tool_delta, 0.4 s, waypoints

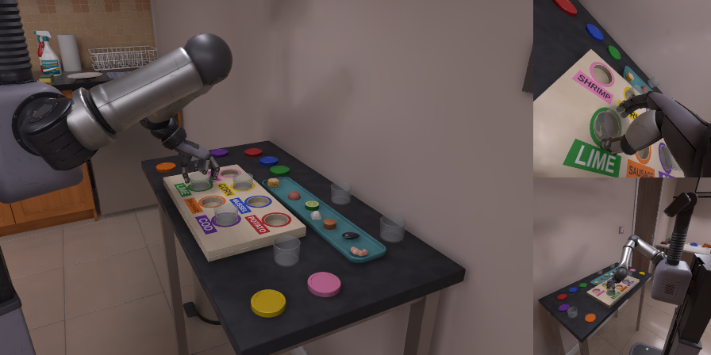R -180 426 990, 0 100 0, 99 0 13, 48, tips 13 7 104, 20 69 105, 5 67 105, -9 36 47. Base. Camera 1336, -1 40 92, 100 2 0

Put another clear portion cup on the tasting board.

R500500477500500500512t500496500i500507500m500508500r500498505 B500500500
